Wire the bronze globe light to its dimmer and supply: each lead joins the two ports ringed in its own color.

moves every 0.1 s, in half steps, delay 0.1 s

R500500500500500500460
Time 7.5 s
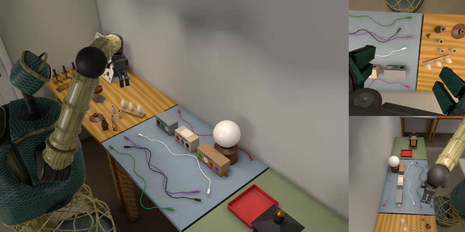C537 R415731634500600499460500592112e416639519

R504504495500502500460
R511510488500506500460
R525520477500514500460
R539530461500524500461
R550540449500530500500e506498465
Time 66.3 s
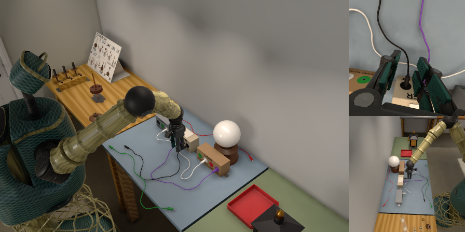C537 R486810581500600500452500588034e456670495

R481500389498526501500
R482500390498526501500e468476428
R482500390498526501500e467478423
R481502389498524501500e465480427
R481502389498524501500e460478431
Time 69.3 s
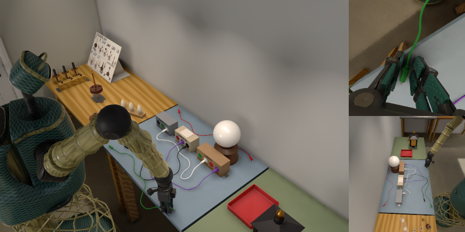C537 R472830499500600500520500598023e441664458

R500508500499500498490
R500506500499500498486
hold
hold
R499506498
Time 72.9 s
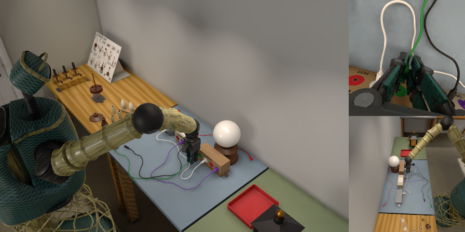C537 R508821570500600500438500579011e466685490

R515498512e508510505
R515500512e507510507
R515500512
R518498512
R519498514
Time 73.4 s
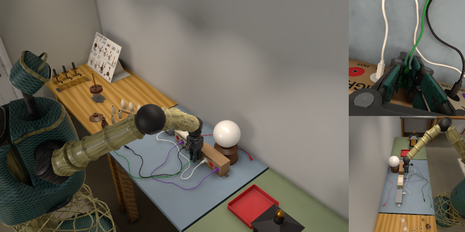C537 R511821573499600500438500579011e468688491

R518500512
hold
hold
R504500502
R496500498
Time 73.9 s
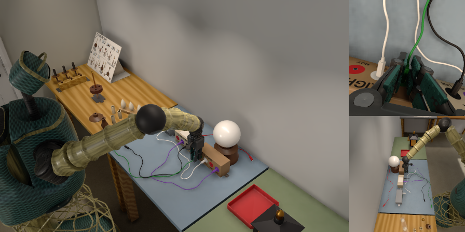C537 R512821573499600499438500579011e468688492

R495498496
hold
hold
R496498498500500500523
hold
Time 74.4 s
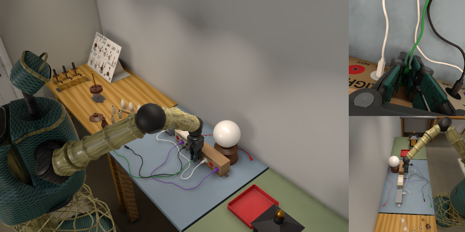C537 R512821573500600500438500579011e467687491

R496498498
hold
hold
hold
R497492499
R493480497
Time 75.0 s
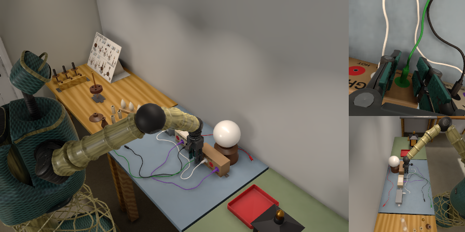C537 R511821573500600500439500579034e467686491

R485466491500492500500
R471454481500478500500e482478457
R455454482500468500500e480478454
R440468496500464500500e482480469
R430484517498462501500e487484491
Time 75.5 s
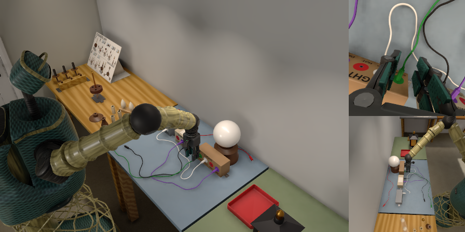C537 R503812569500600501426500567034e462680482

R423494533498462501500e494490509
R420498538498460501500e496490519
R418500539500460500500e498490523
R419502540500460500500e497492525
R419502540500462500500e500494529
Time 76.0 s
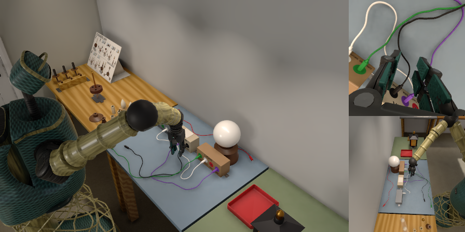C537 R483810578501600500407501536034e461677487

R419500540501462502500
R418498539501460502500
R418500539498460501500
R419500540498462501500e500498540
R419500540501462502500e501502538
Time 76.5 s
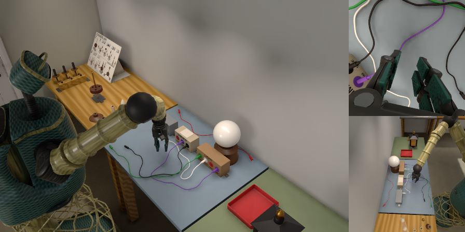C537 R461810588501600500400501500034e460675498

R418500539501462502500e498500542
R418500539500460500500e497500547
R417502541500460500500
R419502540501462502500
R420502538501462502500
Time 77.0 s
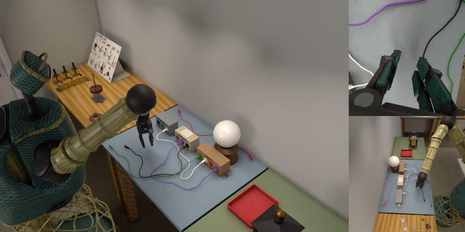C537 R441811597501600500405501468034e459674508

R421506536501460502500e498508556
R426514536500460500500e501516561
R433526533500462500500
R439538530501462502500
R449538524501468502500
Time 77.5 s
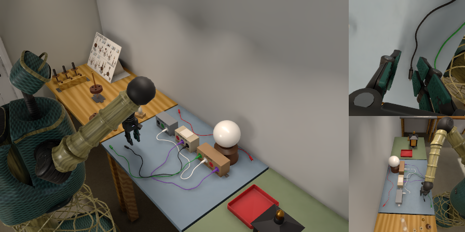C537 R419815607501600500426500433034e457677529

R465528516500478500500
R482516509500486500500
hold
hold
hold
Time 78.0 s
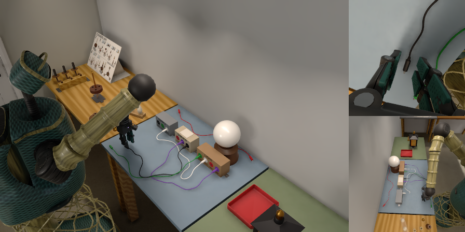C537 R413820611500600500437500423034e457680535

hold
R497510499500500500489
R498520497e505514508
R497532495
R497540495
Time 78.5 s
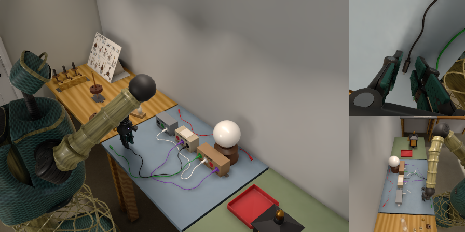C537 R412823610500600500437500423023e458682537

R496536498
R497528499500502500500
R500518500
R502512499
R500506500
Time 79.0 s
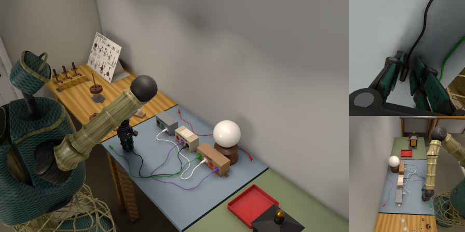C537 R412830610500600500436500423023e458685541

R500506500500500500477
hold
hold
hold
hold
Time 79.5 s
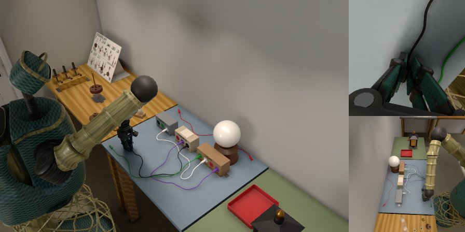C537 R412831609500600500436500423011e458685541

hold
R501494502e501498494
R502480503500504500500e501492487
R506466506500518500500e495482482
R509460511500530500500e489474483
R511462514500536500500e489476486
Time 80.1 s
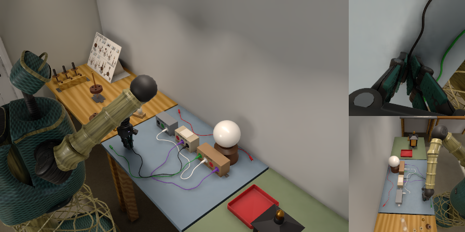C537 R413825611500600500427500431011e457682538

R514466517500538500500e489478490
R516472518500538500500e488480493
R516474518500536500500e486482497
R516476521500536500500e487484499
R517480522500538500500e488486503
